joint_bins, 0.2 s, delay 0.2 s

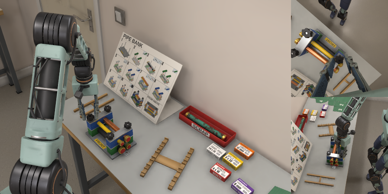R joints -29 33 12 104 -9 44 -4, 412 297 125, -1 0 -100, -75 66 0, 38. Torso joints 425. Base. Camera -139 -493 974, 59 51 -63, 66 -75 0

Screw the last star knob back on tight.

144 131 150 128 111 131 53 71 128 128 128 128
